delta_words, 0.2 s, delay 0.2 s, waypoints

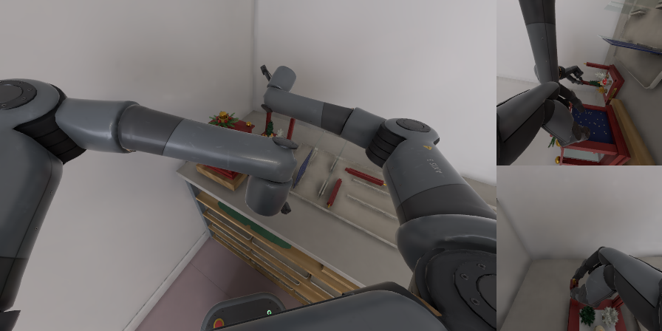R 104 364 698, -41 84 36, 79 13 59, 3, tips 16 32 124, 24 58 125, 6 45 64, -13 42 57. L 12 354 369, -45 67 59, -50 36 -79, 17, tips 17 -23 124, 25 -69 125, 6 -44 75, -13 -40 67. Base. Camera 517, 0 72 69, 100 0 0

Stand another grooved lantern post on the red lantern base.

R left 1 down 6 close 3t502509498i499491497m500500500r500498501 L ccw 1 close 1t500500499i500500500m500500500r500501500 B500500500
